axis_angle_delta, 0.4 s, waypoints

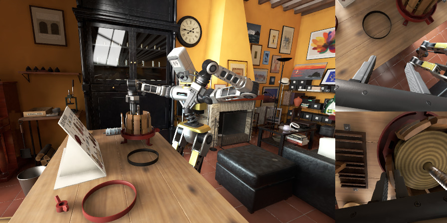R 475 -128 195, 0 0 -100, 2 100 0, 14. L 404 332 306, 20 -43 -88, -91 -42 0, 62. Base. Camera 998 864 425, -64 -74 -20, -76 65 2

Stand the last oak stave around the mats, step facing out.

right position: 0.0 0.0 0.3; rotation: 0.84 0.54 -0.04 0.1; gripper: 2.6
left position: 0.0 0.0 0.0
